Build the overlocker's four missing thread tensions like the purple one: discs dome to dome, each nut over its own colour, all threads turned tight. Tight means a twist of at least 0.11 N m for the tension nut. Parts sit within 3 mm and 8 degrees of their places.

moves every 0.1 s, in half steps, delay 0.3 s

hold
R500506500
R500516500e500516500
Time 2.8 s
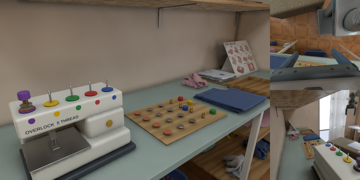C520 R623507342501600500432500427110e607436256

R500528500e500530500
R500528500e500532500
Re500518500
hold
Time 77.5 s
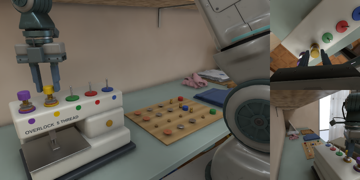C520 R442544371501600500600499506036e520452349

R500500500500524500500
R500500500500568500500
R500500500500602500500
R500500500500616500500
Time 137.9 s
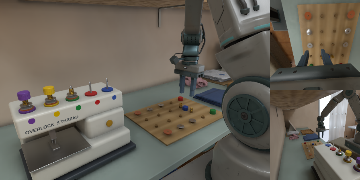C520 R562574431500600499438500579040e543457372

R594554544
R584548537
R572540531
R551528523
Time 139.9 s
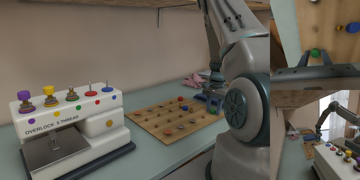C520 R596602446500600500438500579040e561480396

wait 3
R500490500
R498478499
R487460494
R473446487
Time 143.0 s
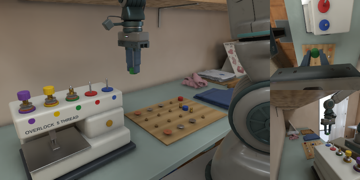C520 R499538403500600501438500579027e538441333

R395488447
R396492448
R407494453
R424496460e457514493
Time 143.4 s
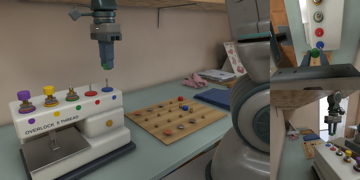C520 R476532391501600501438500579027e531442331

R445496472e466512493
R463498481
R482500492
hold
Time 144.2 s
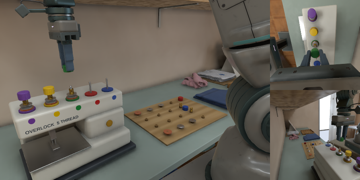C520 R454531380500600501438500579027e521446329

R499550502
R499556502498500499500
R500544500
R502532501
R502526501
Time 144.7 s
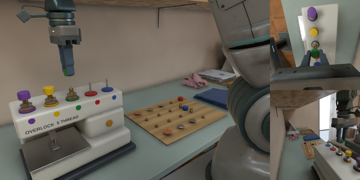C520 R454535380500600501438500579027e520446330

R500516500
hold
hold
R500502500500536500500
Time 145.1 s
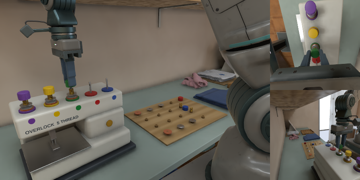C520 R454543381500600500438500579027e517448331

R500502500500574500500
R500502500500596500500
R500502500500596500500
R500502500498596499500
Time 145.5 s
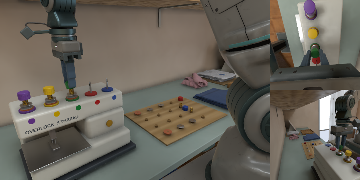C520 R454543381500600500444500583027e517448330

R500502500498590499500
R500502500500560500500
R500502500500526500500
hold
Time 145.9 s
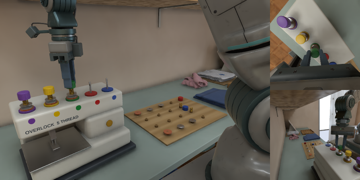C520 R454543381500600500506500600027e515448328

hold
R500502500500500500510
R500502500500500500509
hold
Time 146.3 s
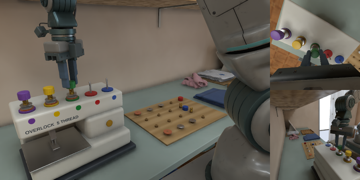C520 R454543381500600500533500594027e514449326

hold
R500500500500492500500
R500500500500456500500
R500500500500414500500
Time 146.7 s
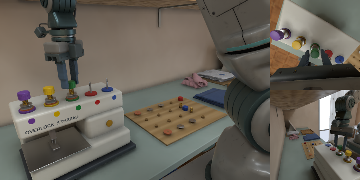C520 R454544381500600500533500594036e514449326

R502498501500390500500
R502498501500384500500
R500500500500384500500
R500500500499384502500
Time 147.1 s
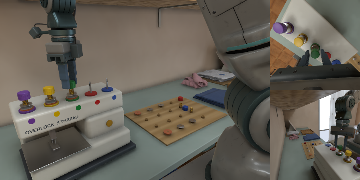C520 R454544381500600500494500600036e515448329

R500500500499384502500
R502498501500384500500
R500500500500384500500
R500500500500384500500
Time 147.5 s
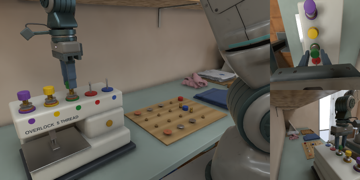C520 R454544381500600500424500565036e518448333

R502500501500384500500
R502500501502384501500
R500500500502384501500
R500500500500384500500
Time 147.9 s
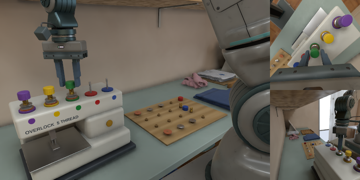C520 R454544381500600500401500490036e520447336

R500500500500384500500
R500500500500384500500
R501500498500382500500
R500500500500382500500
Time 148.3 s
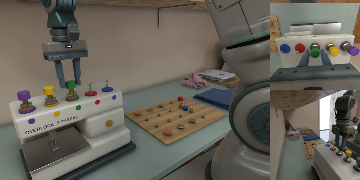C520 R454544381500600500439500421036e522447339

R500500500500384500500e507500510
R502500501500384500500
R501500498500384500500
R500500500499384502500
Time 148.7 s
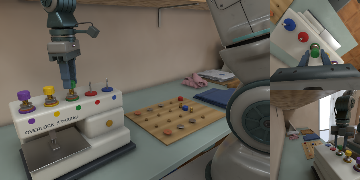C520 R454544381500600500516500401036e523447342

R500500500499384502500
R500500500502392501500
R502500501502428501500
hold
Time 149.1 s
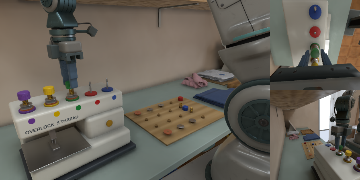C520 R454544381500600500582500443036e525448345

hold
R498498499500500500482
hold
hold
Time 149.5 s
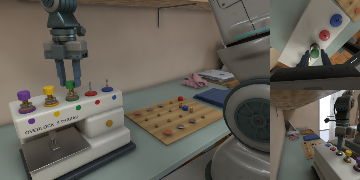C520 R454544381500600500598500482036e526448346

hold
R501500498500508500500
R501500498500546500500
R501500498498586499500
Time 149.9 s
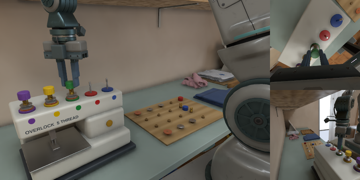C520 R454544381500600500598500482027e526448346

R501500498498610499500
R500500500498616499500
R500500500498616499500
R500500500498616499500
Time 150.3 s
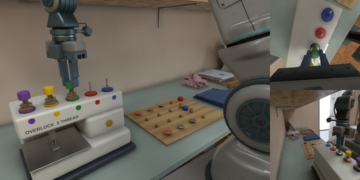C520 R454544381500600500578500437027e525447344

R500500500498616499500
R498500499498618499500
R498500499498618499500
R497500501498616499500
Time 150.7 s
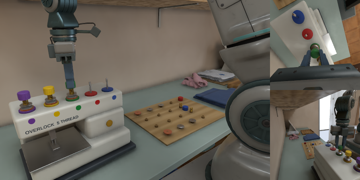C520 R454544381500600501519501402027e524447341

R499500502497616501500
R499500502497616501500
R499500502499616502500
R499500502500616500500
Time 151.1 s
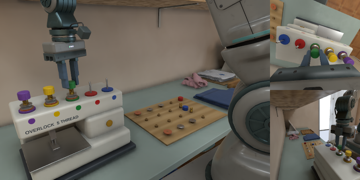C520 R454544381500600500434501425027e521447338

R499500502500618500500e485502480
R499500502500618500500
R501500503500616500500
R501500503499616502500
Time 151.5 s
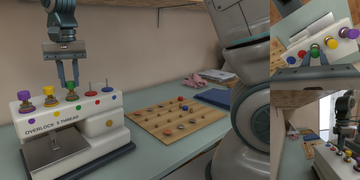C520 R454544381500600500401501486027e520447336

R501500503500616500500
R501500503500616500500
R501500503500616500500
R502502501498616499500
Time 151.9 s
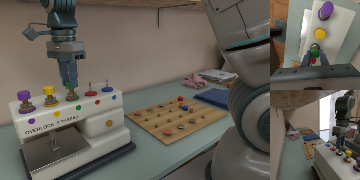C520 R454544381500600500429500570027e517448331

R502502501498616499500
R502502501498610499500
R502502501498572499500
R502502501498530499500
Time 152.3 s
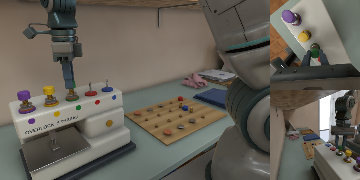C520 R454544381500600500491500600027e515448329

hold
hold
R500500500500500500500
hold
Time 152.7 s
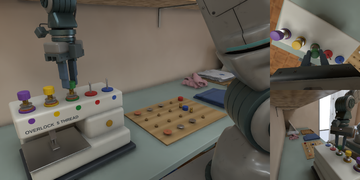C520 R454544381500600500533500594027e514449327

hold
hold
R502500501500500500510
R502500501500500500509
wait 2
R498500499500496500500
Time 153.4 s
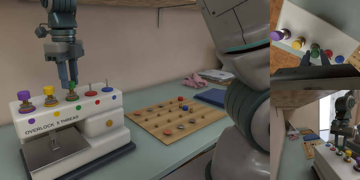C520 R454544381500600501534500594036e514449327

R500500500500462500500
R500500500500420500500
R502500501500392500500
R503500499500384500500
R503500499500382500500
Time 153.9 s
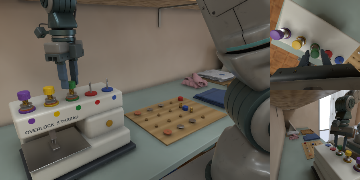C520 R454544381500600500525500597036e514449327

R500500500500384500500
R500500500500384500500
R500500500500384500500
R500498500499384502500
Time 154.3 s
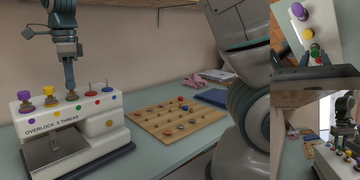C520 R454544381500600500441500581036e517448332

R500500500500384500500
R500500500500384500500
R500500500500384500500
R500498500499384502500
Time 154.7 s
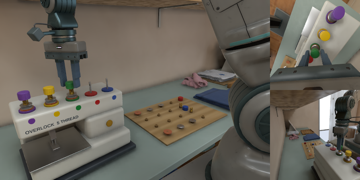C520 R454544381500600500401500514036e519447335

R502500501502384501500
R500500500502384501500
R500500500500384500500
R500500500500384500500
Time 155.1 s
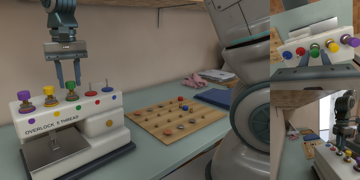C520 R454544381500600500422500438036e521447338

R502500501500384500500
R501500498500384500500
R500500500500384500500
R500500500500384500500
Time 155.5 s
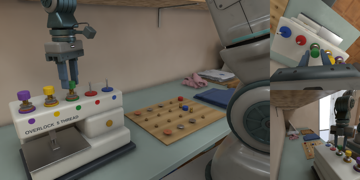C520 R454544381500600500481500402036e523447340

R500500500502384501500
R500500500501384503500
R502500501500386500500
R502500501500420500500
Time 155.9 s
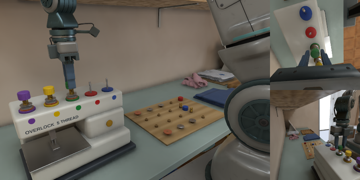C520 R454544381500600500558500418036e525448344

R500500500500462500500
hold
R500498500500500500482
hold
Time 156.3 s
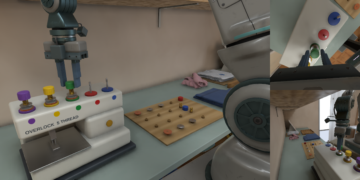C520 R454544381500600500598500478036e526448347

hold
hold
R500500500500504500500
R500500500500536500500
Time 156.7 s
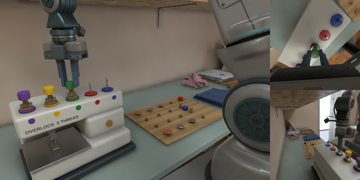C520 R454544381500600500598500482026e527448347

R500500500500580500500
R500500500500608500500
R500500500500616500500
R500500500498616499500
R500500500498616499500
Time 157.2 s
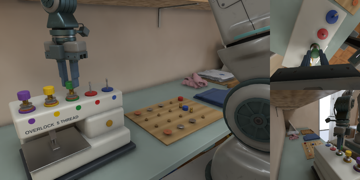C520 R454544381500600500590500457026e526448346

R500500500498616499500
R500500500498616499500
R500500500498616499500e485500480
R500500500498616499500
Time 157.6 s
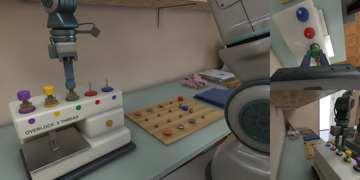C520 R454544381500600500522500403026e524447342

R499500502498616499500
R499500502498616499500
R499500502500616500500
R499500502500618500500
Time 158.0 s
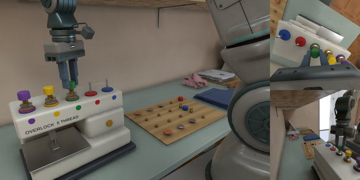C520 R454544381500600500454501411026e522447339

R499500502500618500500
R499500502500616500500
R499500502500616500500
R501500503500616500500
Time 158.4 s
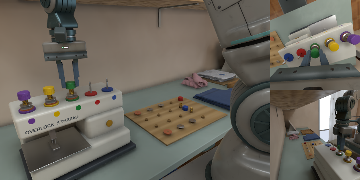C520 R454544381501600500401501483026e519447335

R501500503500616500500
R501502503500616500500
R502502501500616500500
R502502501498616499500
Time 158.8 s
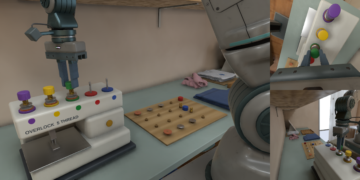C520 R454544381500600500414500551026e518448333

R502502501498616499500
R502502501498614499500
R502502501498580499500
R502502501498538499500
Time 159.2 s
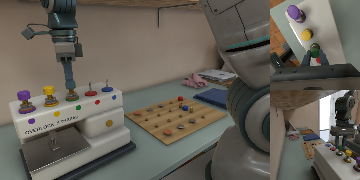C520 R454544381500600500487500599026e515448329

hold
hold
R502502501498498499510
hold
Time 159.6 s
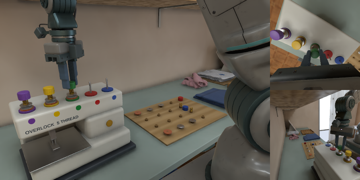C520 R454544381500600501533499594026e514449327

hold
hold
R498498499499498502500
R500498500499464502500
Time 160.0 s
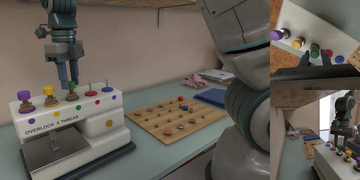C520 R454544381500600500533500594036e514449327

R500500500500420500500
R500500500502392501500
R500500500502384501500
R503498499500384500500
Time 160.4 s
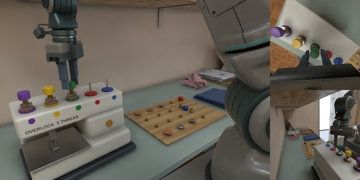C520 R454544381500600500518500598036e514449328

R500500500500384500500
R500500500500384500500
R500500500500384500500
R500498500499384502500
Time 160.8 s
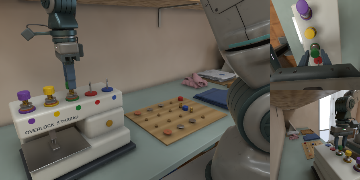C520 R454544381500600500442500581036e517448331

R500500500499384502500
R502500501502384501500
R502500501502384501500
R500500500500384500500
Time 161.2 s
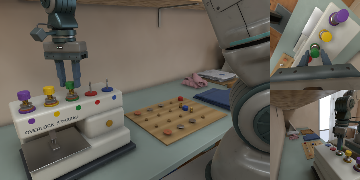C520 R454544381500600500401500514036e519448335

R500500500500384500500
R500500500500384500500
R500500500500384500500
R500500500500384500500e505500509
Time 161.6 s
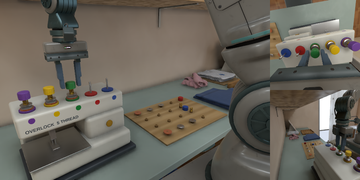C520 R454544381500600500422500438036e521447338

R500500500502384501500
R500500500502384501500
R502500501500384500500
R502500501500382500500
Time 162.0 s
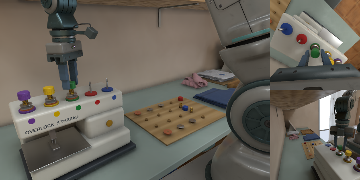C520 R454544381500600500491500400036e522447341

R500500500500382500500
R500500500500384500500
R500500500500388500500
R500498500499420502500
